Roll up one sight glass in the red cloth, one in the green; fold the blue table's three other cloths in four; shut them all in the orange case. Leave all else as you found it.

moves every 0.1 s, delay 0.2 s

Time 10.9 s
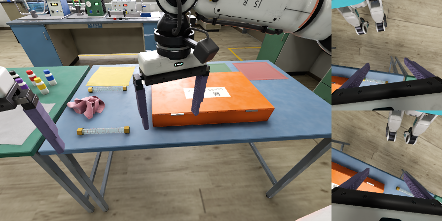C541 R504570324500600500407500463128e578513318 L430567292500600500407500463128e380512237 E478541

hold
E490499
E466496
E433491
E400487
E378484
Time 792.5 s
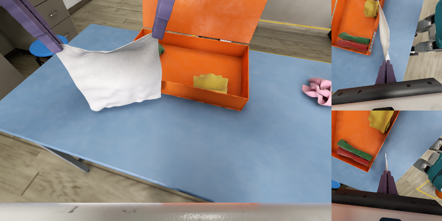C555 R495546336470595497510500400002e570482287 L439551331523597502510500401002e383496267 E500555

hold
L500500500
hold
R500500500
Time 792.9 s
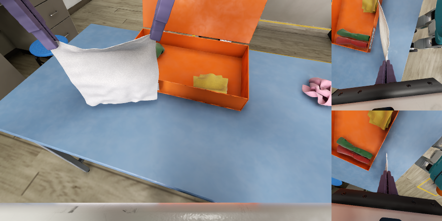C555 R494547337467594497509500400002e571483287 L437550332519598501509499400002e384495268 E500555

hold
hold
hold
hold
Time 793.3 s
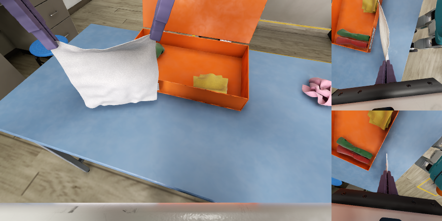C555 R494547337467594497509500400002e571483287 L437550332519598501509499400002e384495268 E500555

hold
hold
hold
hold
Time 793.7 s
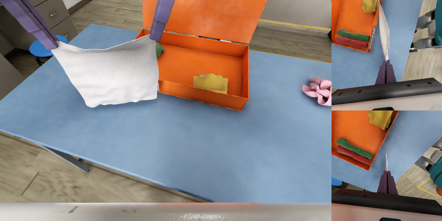C555 R494547337467594497509500400002e571483287 L437550332519598501509499400002e384495268 E500555

R500501501 L500501501
R500503503 L500502503
R501505505500500499500 L499504505
R501507507 L499505506501501500500
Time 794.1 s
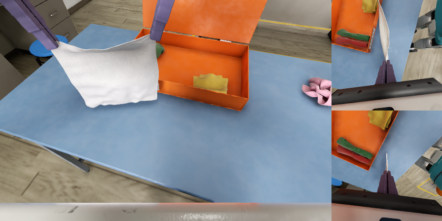C555 R494547337467594497509500400002e571483287 L437550332519598501509499400002e384495268 E500555

R501510506 L499507506
R502512504502500500500 L500509504502500500500
R502514500503501500500 L500512500503500501500
R501515495504501500500 L500514495504500501500
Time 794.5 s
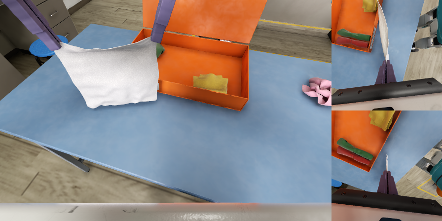C555 R494550339468595497509500400002e570485289 L437552334519598502508500400002e385496269 E500555

R501516490505500500500 L501516490505500500500
R502516487505500501500 L501517486505500500500
R502516484504500501500 L501517484505500500500e487507484
R502517483504500500500 L501516483505500501500
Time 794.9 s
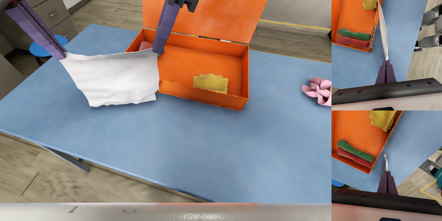C555 R495557337468595503509506401002e574484287 L437558332518598507509506401002e381499266 E500555

R502517482504500500500 L501517482504500501500
R502516482504500500500 L501517482503500500500
R502516482503500500500 L502517482503501500500
R502517481502500500500 L502517481
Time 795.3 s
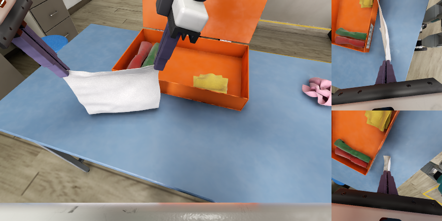C555 R496565330467594509509512401002e578481284 L437566325517597515509513401002e375502259 E500555

R502518481 L502518481500500500500e490518492
R502518481499500500500 L502519481e492516493
R502518481498500500500 L501519481498500500500
R502518481497500500500 L501518481497500500500
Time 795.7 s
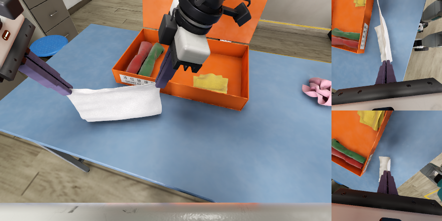C555 R496572322467593512508516402002e579478281 L438573317518597518508516402002e371509255 E500555

R502518481497499499500 L502518481497500500500
R502518481497500499500 L502518481497500500500
R502517481497500500500 L501518481496500500500e495514496
R502517482496500500500 L501517482496500499500
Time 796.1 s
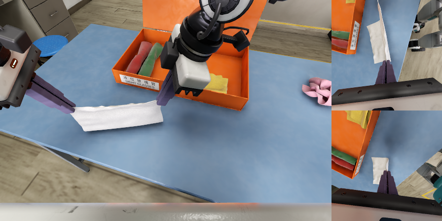C555 R497580314467594509509512401002e578478281 L439581308518597514508513401002e368513252 E500555

R502517483495500499500 L501517483495500499500
R501516484494500499500 L501517484494500500500
R502516483494500499500 L501517484494500500500
R502516484494500500500 L501515484494501500500
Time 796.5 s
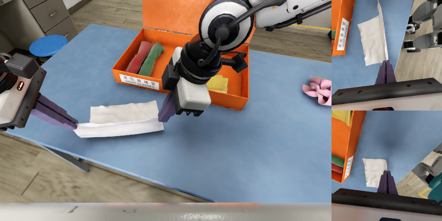C555 R498587306467595503509506401002e576479282 L439589301519598508509507401002e367518250 E500555

R501514486495500500500 L501514485495501500500e498507500
R501512488496500499500 L501512488496500500500e499508501
R501508491497500499500 L501508492497500500500
R501505495498500500500 L500505495498500499500
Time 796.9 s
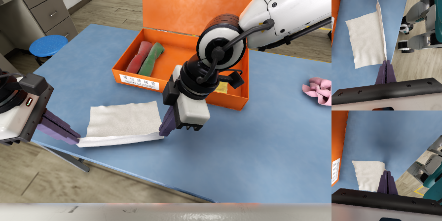C555 R498594299468595495509498400002e575482286 L440596294519598500508498400002e366521251 E500555

R501502498
L500501499499500500500
R500500500
hold
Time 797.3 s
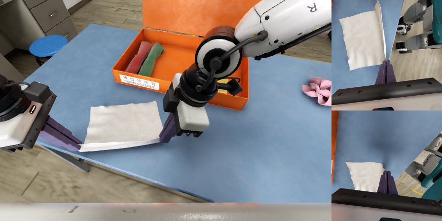C555 R499597296468595492509495401002e575483287 L440599291520598497508495400002e366522251 E500555

hold
hold
hold
R500500502499500500500 L500500502
R499500504 L499499504499500500500
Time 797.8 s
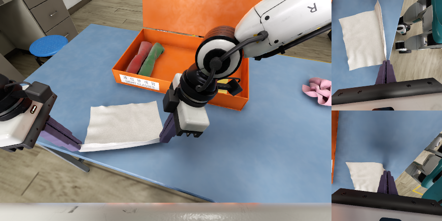C555 R499597296468595492509495401002e575483287 L440599291519598496508495400002e366522251 E500555

R498499507498500500500 L499499506498500500500
R498499510497500500500 L498498508498500500500
R497499513497501500500 L498498511497500500500
R496498515497500500500 L497497514496499500500
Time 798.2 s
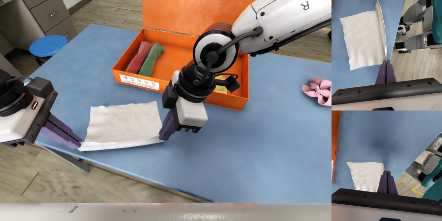C555 R498596298468594490509492401002e576485288 L440598293519598495508493401002e367522252 E500555

R496498516496500499500 L497498515496499500500
R496499517496500499500 L497498515496500499500
R496501516496500500500 L497499514496500499500
R496502517496500500500 L497500515496500500500
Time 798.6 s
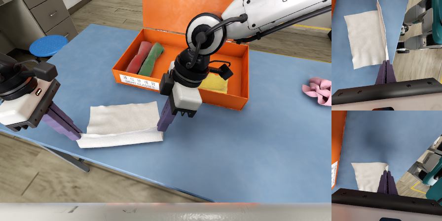C555 R497596305469594485509487401002e576491292 L439597299520597489509487401002e369520257 E500555

R496502517495501500500 L497501516496500500500
R496502518495501500500 L497502516495500500500
R497503518495500500500 L496502516495500499500
R497503517495500499500 L496502515495500499500e510495515
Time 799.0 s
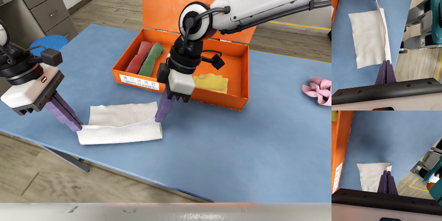C555 R495597314469592477508479403002e574499297 L437597307521596482509480403002e373518265 E500555

R496503516496500499500 L497503515496500500500e511496516
R497504516496500500500 L497503515496500500500
R497505515496500500500 L497504513496500500500
R497505514497500500500 L497505512497500500500
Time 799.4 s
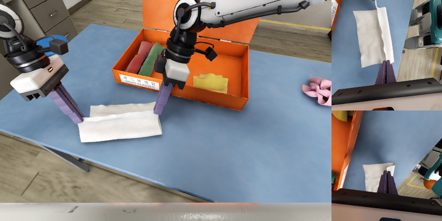C555 R493598320470591472508473404002e571504300 L436598312521595476509473404002e376517270 E500555

R497505513497500499500 L498505512497500500500
R498505513497500499500 L497505511497500500500
R497505513497500500500 L497505512497500500500
R498505513497501500500 L498505511497500500500
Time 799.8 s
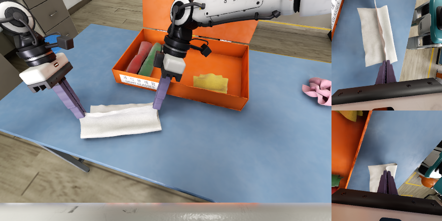C555 R492600326471589466508467406002e566511303 L435600318522593470509468406002e380518276 E500555

R498505512 L498505510498500500500
R498504510498500500500 L498504508498500499500
R498503507 L499503506
R499502504 L499502504499500500500
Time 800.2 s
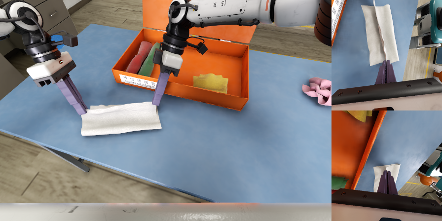C555 R491602331470588463508464407002e561517304 L434603322522592467509464407002e384520281 E500555

hold
hold
R500500501499500499500
hold
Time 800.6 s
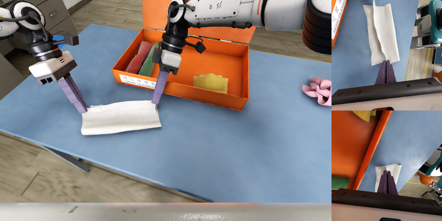C555 R491603333470588462508463407002e558520305 L433603324522591466508463407002e386521283 E500555

hold
L500500500
R501500500
hold
hold
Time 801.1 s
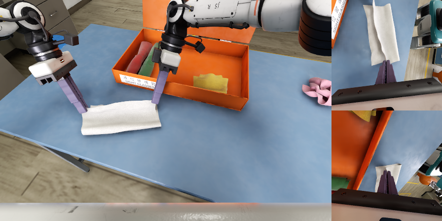C555 R491603333471588462508462408002e557520305 L433603324522591466509463407002e386521283 E500555

hold
hold
hold
hold
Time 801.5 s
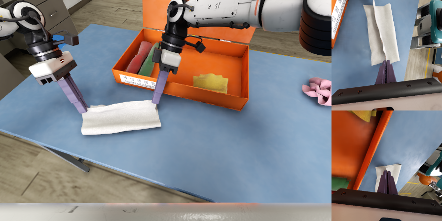C555 R491603333471588462508462408002e557520305 L433603324522591466509463407002e386521283 E500555

R500501500501500500500 L500501501499500500500
R500502501503500500500 L500502502
R500503503505500500500 L500503504499500500500
R500505505507500500500 L500504505499500500500
R499506506508499500500 L500506507498500500500
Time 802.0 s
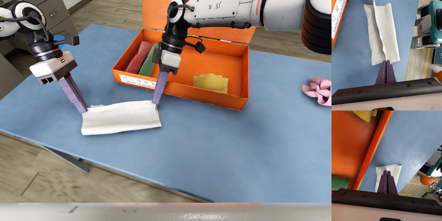C555 R491603333471589464508464407002e558520305 L433604324522591465509462408002e386521283 E500555

R499506506509499500500 L500506508
R499507507509500500500 L499506508499500500500
R500507506508500500500 L499506507499500500500
R500507505506500499500 L499506507
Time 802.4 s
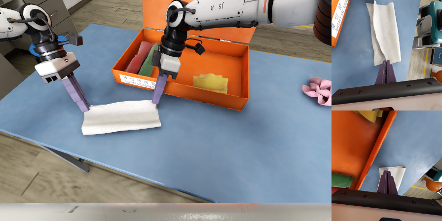C555 R491606336472592474509475403002e560516304 L433606327523590463509460409002e389523286 E500555

R499506505 L499506507
R499505504502500500500 L500506506
R500504503 L500504504
R500503502 L500503503
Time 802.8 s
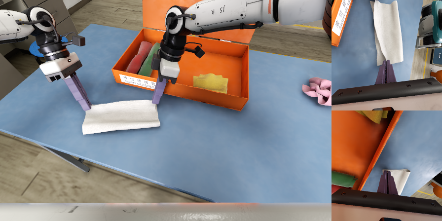C555 R491608338472594482508484402002e560515304 L433608330523590462509459409002e392525289 E500555

R500502501
L500501501
hold
L500500500499500500500
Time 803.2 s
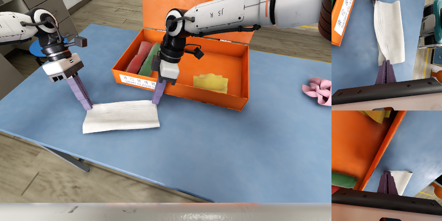C555 R491610339472594483509485402002e560516304 L433610332523590462509460409002e393526290 E500555

hold
hold
hold
R500500500500500500511 L500500500500500500511
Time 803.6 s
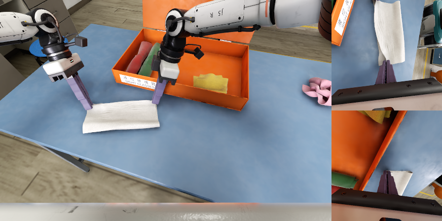C555 R491610339472594483509485402002e560516304 L433610332523590462509459409002e394526290 E500555

hold
hold
hold
hold
hold
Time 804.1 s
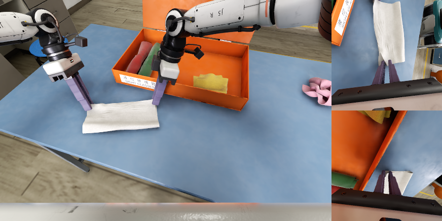C555 R491610339472594483509485402013e560516304 L433610332523590462509459409013e394526290 E500555

R500499501 L500499500
R500498501 L500498501
R501497501 L499497502
R501495501 L499495502500501500500
R501494502 L499494503
R502493502499499500500 L498493504
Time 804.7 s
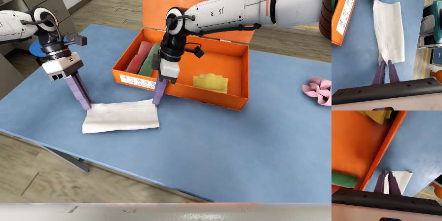C555 R491609339472594483509485402013e560515304 L433609332522589461508459409013e394526291 E500555

R502492502 L498493504
R502490502 L498492504
R503487502 L497491504
R505485501 L497490504
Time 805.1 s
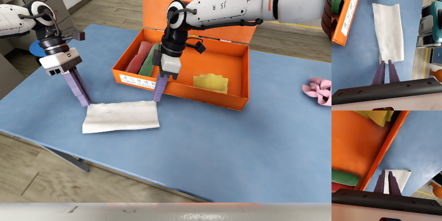C555 R492606340472594482509484402013e561515304 L432606334522589461508459409013e395525291 E500555

R506482500 L498488504e503493501
R506481500 L498488504e503493501
R506482500 L497489504e502495500
R505485500 L497491503e502496501
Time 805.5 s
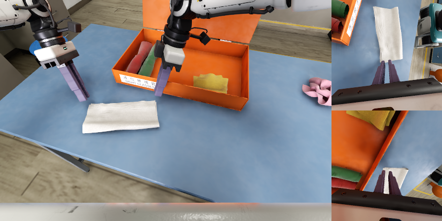C555 R494597341472594482509484402013e563510302 L431601336522590461508459409013e396523292 E500555

R503489500 L498494502
R502493499 L499496501
hold
R500499500
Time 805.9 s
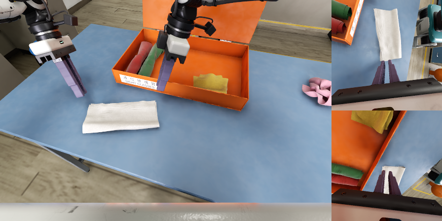C555 R496592341472594482509484402013e565507301 L430598337522590461508459409013e397522292 E500555

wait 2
R501498500501500500500 L501500500502500500503
R503496500502499500500 L501499499504499501504
R506492499503498499500 L500496499508498502500
R509489498504497499500 L500495498511498503500
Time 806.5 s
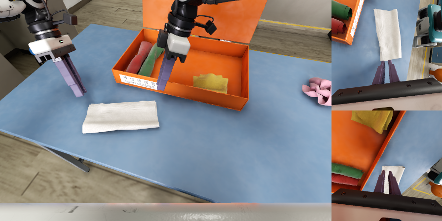C555 R496592340472594482509485402013e565506301 L430598337522590462508460409013e396521291 E500555

R511485497505497500500 L501494497513497504500
R513484497506496500500 L501494497515496504509
R513483497506495499500 L502493497515496504500
R513484497506495499500 L502493497514495504509
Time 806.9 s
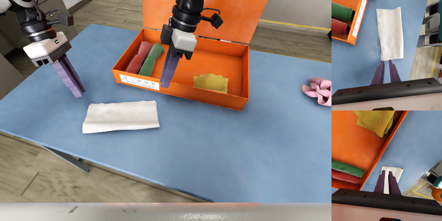C555 R500586340473596488514492401013e571499298 L430595336518596480514478403025e385515281 E500555

R514485497505493499500 L505495497511492504500
R516486497504490498500 L507497497507489503509
R517488497502488498500 L508499497503487503500
R517489497501486498503 L509500496499485503509e506491504
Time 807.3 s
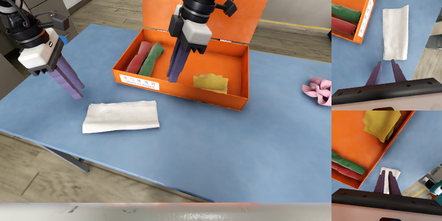C555 R506579338476597494523500403013e577494294 L432593335513599501524498403043e380512274 E500555

R518490497501485497500 L512500496498484503500e509490507
R518490497501485497500 L512501496498483503509e510492508
R518490497501485497500 L511501496498483503500e510493508
R518490497501485497500 L512501496498483502508e510493508
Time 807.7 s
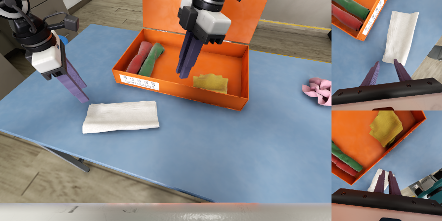C555 R513575337480598492541501409013e580493292 L436593333509600503543499410053e382510275 E500555

R518490497502486498500 L512501495498483502500
R518491497502486498500 L511502495498483503508
R518491497501485497500 L512502496498483503500
R519492498501484497500e505495495 L512502496499483502507
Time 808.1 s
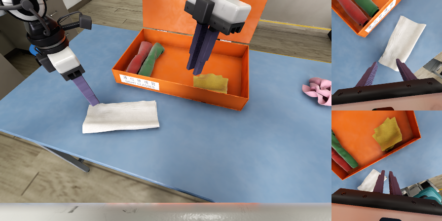C555 R521571336486598491560501420016e584492290 L441593331504600502565499424070e387506279 E500555

R520493499502484498503 L512503496499483501500
R520494498503484498500 L513504496500483500508
R521496499503484498500 L514506497500483500500
R521496500503484498500 L514507497500483500507
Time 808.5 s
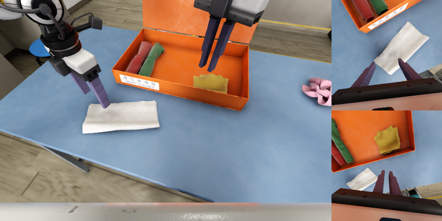C555 R529567335491599490577501436016e587491288 L446594329500600500582500443085e392504282 E500555

R521496499503483498500 L514507496500483500500
R521496499503483498500 L514507496500483500508
R521497499503483499500 L514507496500483500500
R521497500503484499500 L514507497500483499500
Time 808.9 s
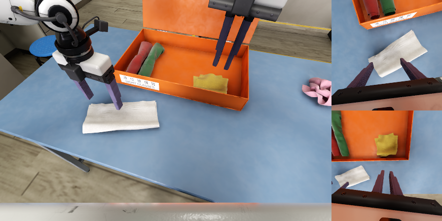C555 R539565334497600494592501461019e595491284 L453597328500600501595500469108e397503286 E500555

R520497500503484498503 L513507497500484499500
R518497500503485498500 L511507497500486500500
R517498500502487499500 L510508498500489500500
R516499500501488500500 L509509499500492500500
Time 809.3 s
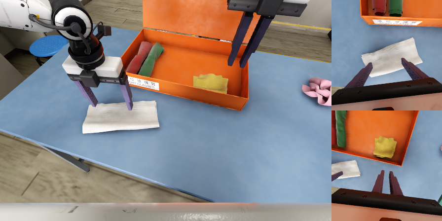C555 R548564334500600498599500485019e601492281 L458601326500600500600500494108e401503289 E500555

R514500500500489500500 L506510499500494500500
R513500500500490500500 L505510500500496500500
R512500501500491500500 L504509500500497500500
R512500501500491500500 L503508500
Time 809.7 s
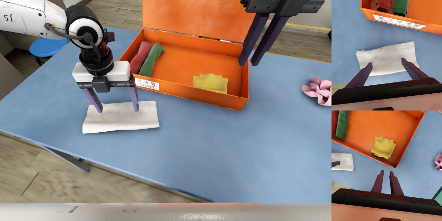C555 R554563334500600500600500501022e605494279 L461604326500600500600500505108e403504291 E500555

R511500500500491500500 L502508500500499500500
R510500500500491499500 L501508500
R508500500500492499500 L500506500
R506500500500494500500e502499497 L500505500e496508501
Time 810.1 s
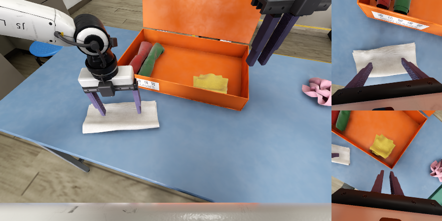C555 R559563334500600500599500515022e608496277 L463608326500600500600500508108e405506293 E500555

R504500500500496500500 L500504499e494511501
R503500501500497500500 Le495508500
L500501500
hold
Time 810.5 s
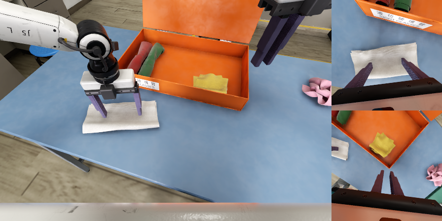C555 R562563334500600500597500524022e609496276 L463610326500600500600500508108e404509293 E500555

hold
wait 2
L500501500
hold
L500502500
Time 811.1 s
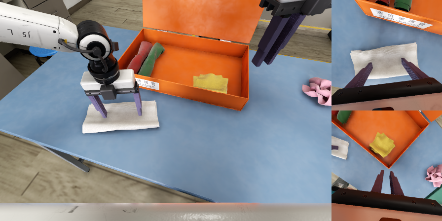C555 R563563335500600500597500526022e610496276 L463610326500600500600500508108e404510293 E500555

L500502500
L500502500
L500502500
L500502500
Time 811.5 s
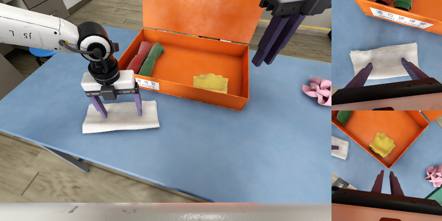C555 R563563335500600500597500526022e610496276 L463611326500600500600500508108e404510294 E500555

L500502500
L500502500
L498503500500499500500
L495503500500497500500
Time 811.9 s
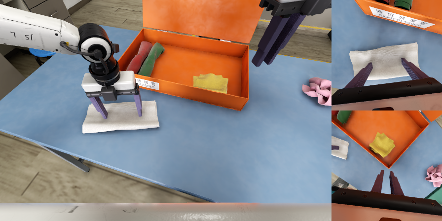C555 R563563335500600500597500526022e610496276 L463612326500600500600500508108e404511294 E500555

L492502499500496500500
L488502499500495500500
L486503499500493500500
L485504499500493500500
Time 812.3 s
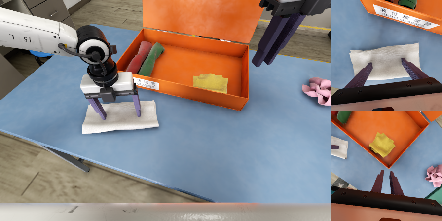C555 R563563335500600500597500526022e610496276 L461613325500600500599500512108e403511293 E500555

L484504498500493500500
L484503498500493500500
L484503498499493500500
L484503498499493500500
